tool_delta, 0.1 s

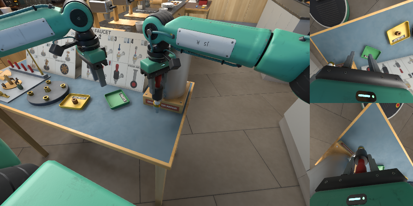R 10 326 425, -1 100 0, -79 0 -62, 40. L -203 298 439, 0 100 0, -68 0 73, 43. Camera 508, 0 69 73, 100 0 0

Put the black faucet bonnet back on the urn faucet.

R500500502500500500492 L500500500
